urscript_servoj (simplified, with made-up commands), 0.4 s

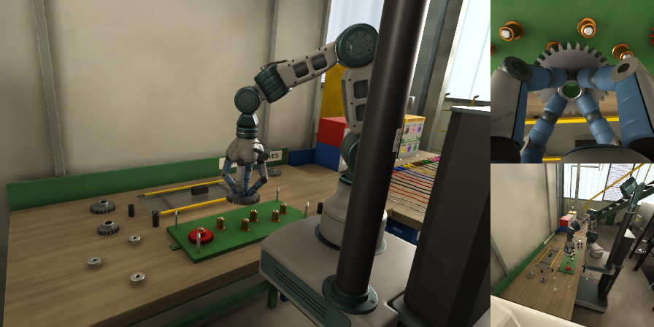R joints 58 -104 7 120 0 53 4, 368 87 109, 1 0 -100, 74 67 0, 23, tips 0 -22 155, 21 0 155, 0 20 155, -22 0 155. Torso joints 585. Base. Camera -292 566 443, 77 -56 -30, -57 -82 6
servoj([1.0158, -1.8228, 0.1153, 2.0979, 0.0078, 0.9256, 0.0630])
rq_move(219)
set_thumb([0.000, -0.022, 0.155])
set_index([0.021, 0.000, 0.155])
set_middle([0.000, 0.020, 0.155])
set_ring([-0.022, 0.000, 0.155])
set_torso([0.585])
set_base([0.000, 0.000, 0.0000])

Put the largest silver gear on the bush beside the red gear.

servoj([0.8472, -1.8411, 0.1998, 1.9805, -0.0006, 0.9522, 0.2652])
rq_move(243)
set_thumb([0.000, -0.004, 0.145])
set_index([-0.008, 0.000, 0.136])
set_middle([0.000, -0.008, 0.136])
set_ring([0.007, 0.000, 0.137])
set_base([0.000, 0.000, 0.0001])
